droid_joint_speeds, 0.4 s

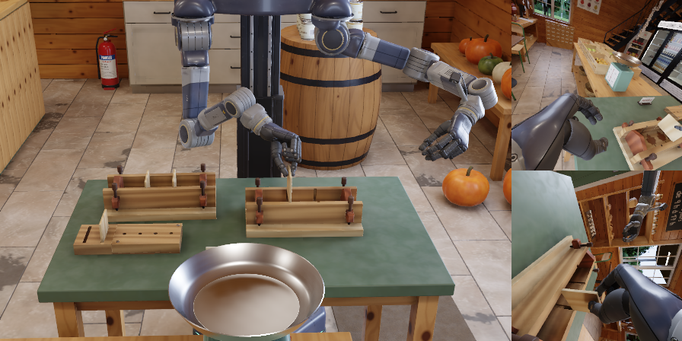R joints -10 14 -21 108 24 -67 -71, 463 62 145, 66 9 -74, -4 100 8, 0, tips 15 37 124, 16 54 126, 7 44 66, -10 42 59, -21 41 53. L joints 86 72 -83 65 129 -71 -15, 479 421 211, -1 -78 -62, -100 0 1, 31, tips 15 -24 125, 24 -69 125, 6 -70 125, -10 -40 66, -21 -40 59. Torso joints 662. Base. Camera 2015 -79 895, -90 3 -43, 3 100 0

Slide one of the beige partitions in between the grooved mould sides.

[0.00, -0.01, 0.00, -0.01, 0.00, 0.01, -0.01, 1.00, 0.000, 0.000, 0.000, 0.000, 0.000, 0.000, 0.000, 0.000, 0.000, 0.000, 0.000, 0.000, 0.000, 0.000, 0.000, 0.00, 0.00, 0.00, 0.00, 0.00, 0.00, 0.00, 0.68, 0.000, 0.000, 0.000, 0.000, 0.000, 0.000, 0.000, 0.000, 0.000, 0.000, 0.000, 0.000, 0.000, 0.000, 0.000, 0.000, 0.000, 0.000, 0.000]
